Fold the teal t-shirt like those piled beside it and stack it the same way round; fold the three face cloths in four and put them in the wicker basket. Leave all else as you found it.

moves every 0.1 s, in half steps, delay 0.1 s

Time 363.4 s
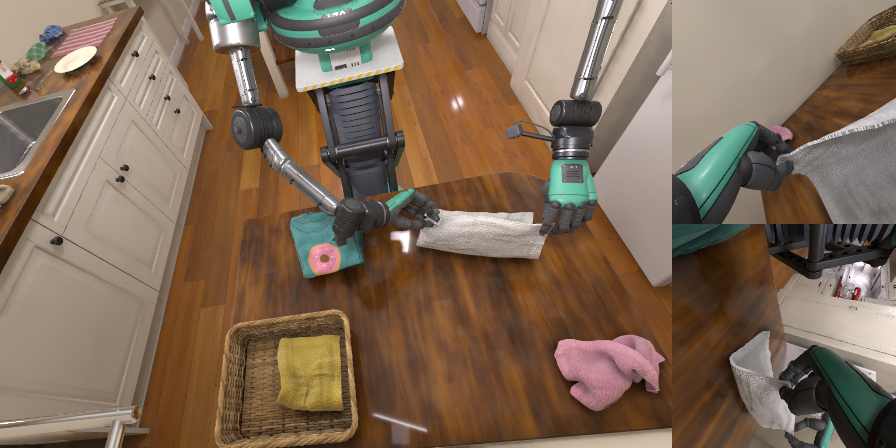C555 R522671353578557474522514597000t511548621i520554625m503558626r487549622l472551609e429622402 L579664340494595471522530593000t519454622i525442626m504450622r487450622l472448610e601558424

L500502498
hold
R500498500
hold
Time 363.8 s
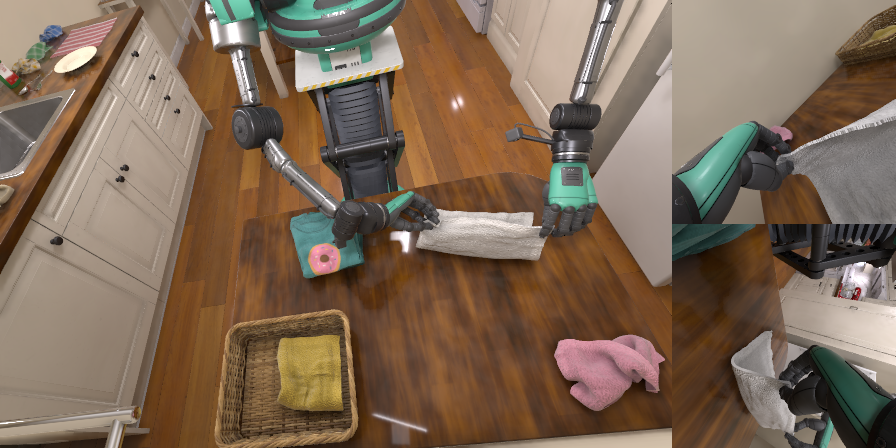C555 R522672353578557474522514597000t511548621i520554625m503558626r487549622l472551609e429621402 L579664339494595470522530593000t519454622i525442626m504450622r487450622l472448610e601558423

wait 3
R498498500e493504497 L500498500e500500502
Re489512496 L500496500e503502506
Re489520494 Le506506509
R500498500e487526494 Le507508513
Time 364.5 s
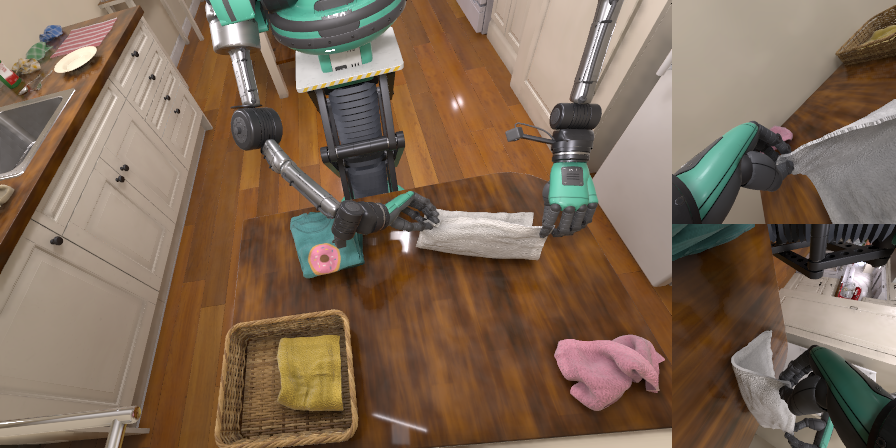C555 R522671352578557474522514597000t511548621i520554625m503558626r487549622l472551609e428622402 L579664339494595470522530593000t519454622i525442626m504450622r487450622l472448610e601558423

R500496500e487532494 Le507510515
Re484538493 Le507512517
R500496500e484540491 Le508512519
Re486542490 L498496500e505512517
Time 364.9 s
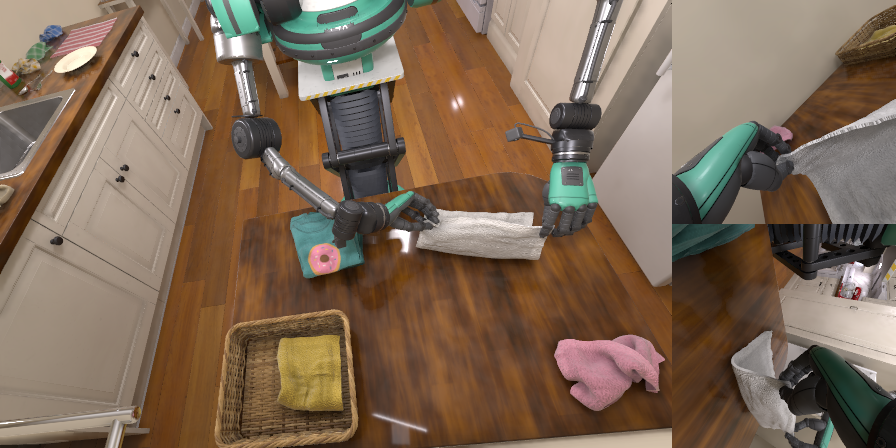C555 R522671352578557474522514597000t511548621i520554625m503558626r487549622l472551609e425629401 L579664339494595470522530593000t519454622i525442626m504450622r487450622l472448610e602560426

Re486540489 Le503512518
Re488540488 Le503514516
Re488540488 Le501514514
R500498500e489538488 L500500500e500512512
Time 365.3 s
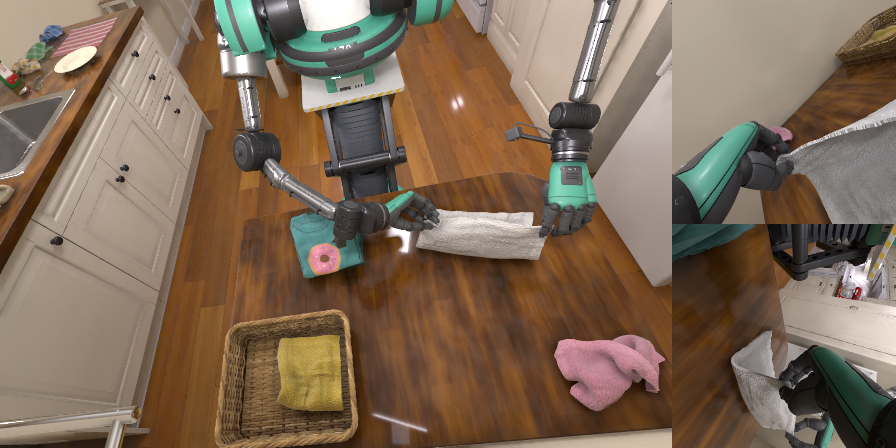C555 R522671353578557474522514597000t511548621i520554625m503558626r487549622l472551609e422637398 L579664339494595470522530593000t519454622i525442626m504450622r487450622l472448610e603563429

R500500500e492536489 Le498512513
Re494530489 Le498510511
Re494524491 Le498508509
R498500502 L500500498
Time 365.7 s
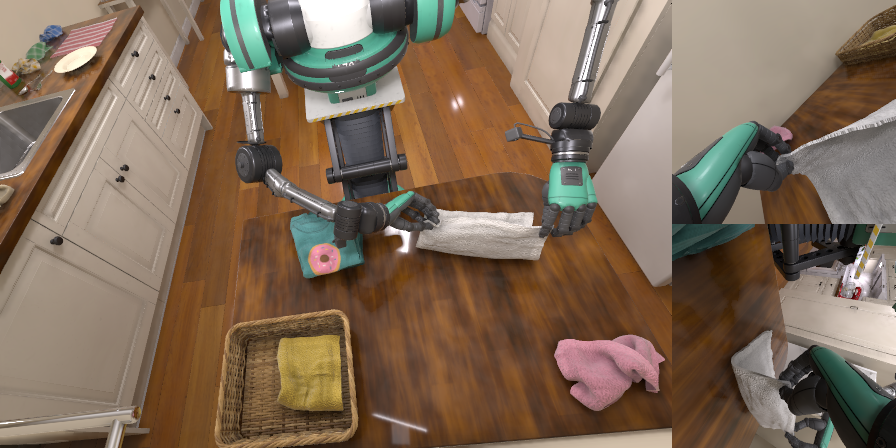C555 R522671352578557474522514597000t511548621i520554625m503558626r487549622l472551609e421645396 L579664339494595470522530593000t519454622i525442626m504450622r487450622l472448610e603566432

Re497512496 Le500506502
hold
R500504500
L500498500
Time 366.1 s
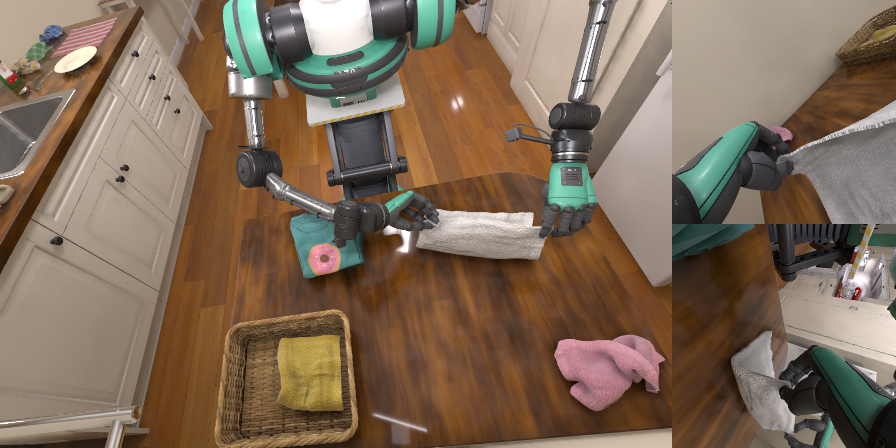C555 R521672353578557474522514597000t511548621i520554625m503558626r487549622l472551609e420648395 L579664339494595470522530593000t519454622i525442626m504450622r487450622l472448610e603567433

hold
hold
hold
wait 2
R501500504496500501500 L501500504496500501500
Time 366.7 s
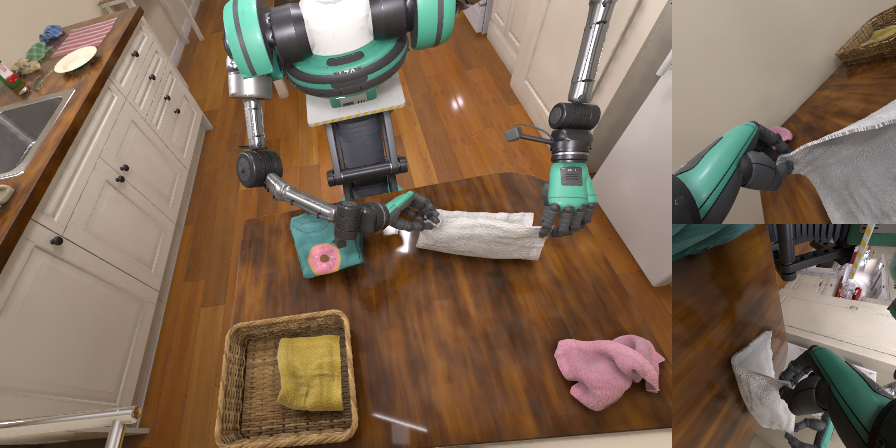C555 R522671352578557474522514597000t511548621i520554625m503558626r487549622l472551609e420648395 L579664339494595470522530593000t519454622i525442626m504450622r487450622l472448610e603567433

R502500510492500502500 L502502510494500503500
R500502512490500500500 L503502514494500503500
R501502514488500500500 L503504516492500502500
R503504516486500501500 L503504518490500502500
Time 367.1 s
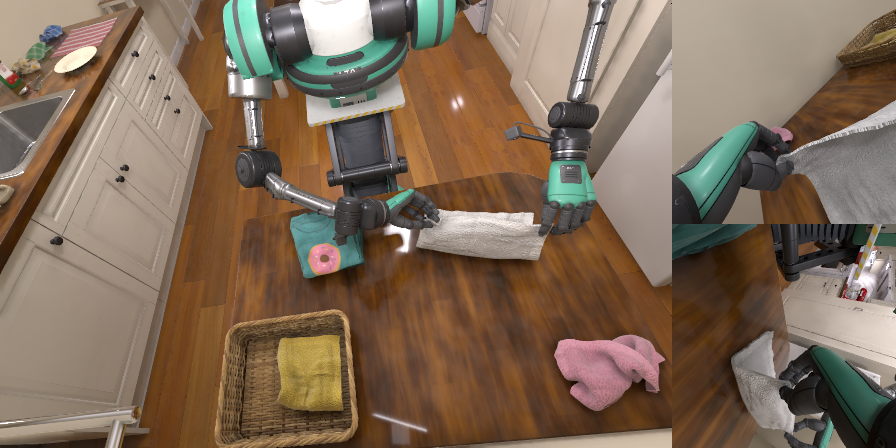C555 R522672354578556472522518596000t511548621i520554625m503558626r487549622l472551609e419648396 L580664340493594467521533592000t519454622i525442626m504450622r487450622l472448610e604569436

R503504516484500501500 L504506520491500504500
R501506516484498501500 L506506519491500504500
R501506518482498501500 L504508522491500504500
R504506520482500501500 L505510524488500502500
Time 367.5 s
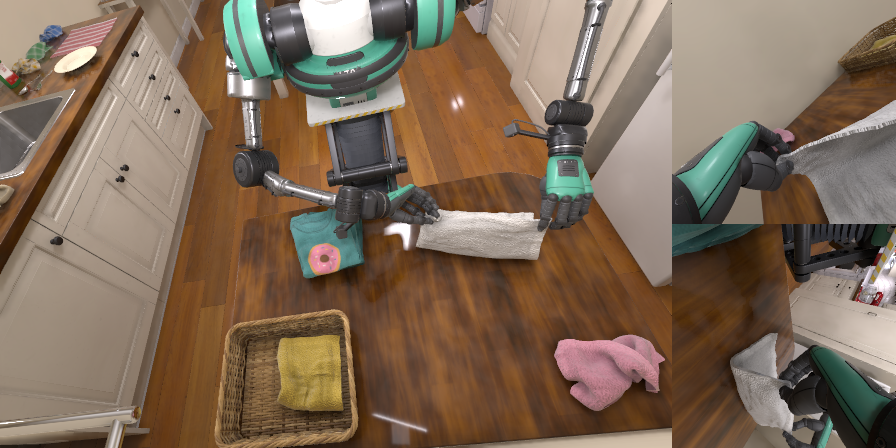C555 R522672357578553466521529593000t511548621i520554625m503558626r487549622l472551609e416650398 L580665344491591461521540589000t519454622i525442626m504450622r487450622l472448610e608574442

R504506520482500501500 L505510524488500502500
R504508522480498502500 L505512524488500502500
R502510522480498502500 L505514524490500502500
R502512522482498499500 L505516526491500504500
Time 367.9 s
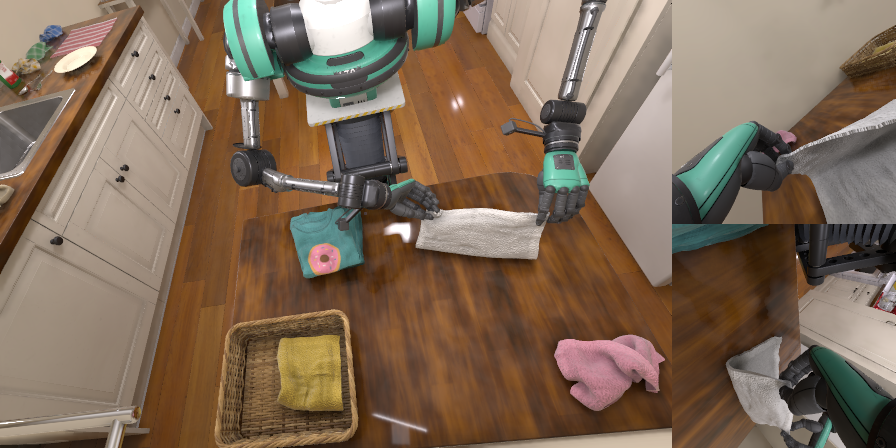C555 R523674361578548459520542589000t511548621i520554625m503558626r487549622l472551609e413651400 L581667348489588453520548585000t519454622i525442626m504450622r487450622l472448610e609577447

R502512522482496499500 L505518526491500504500
R502514522480496500500 L505520526488500502500
R504514520480498502500 L505522526488500502500
R504516520482498501500 L507522525490500502500
